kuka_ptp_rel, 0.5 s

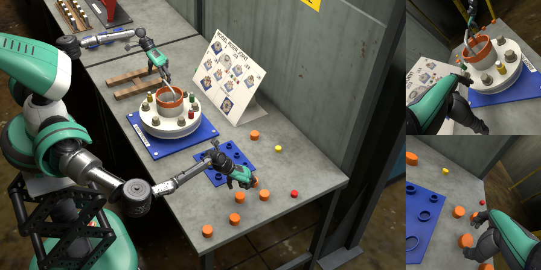R joints 80 65 -80 82 59 -55 45, 610 -432 894, -1 0 -100, 94 -33 -1, 52, tips 15 14 124, 23 81 125, 6 81 125, -9 40 66, -21 39 60. L joints 88 53 -76 72 115 -72 -57, 582 257 977, 1 -3 -100, -33 94 -3, 96, tips 15 12 123, 23 -106 124, 7 -106 125, -10 -40 66, -22 -39 60. Torso joints 251. Base. Camera -23 -1310 2220, 34 63 -70, 88 -48 -1

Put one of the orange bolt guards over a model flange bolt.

R: PTP_REL {A1 -0.91, A2 -0.04, A3 0.02, A4 -1.77, A5 0.38, A6 1.92, A7 -1.48}
R: GRIP(53.4)
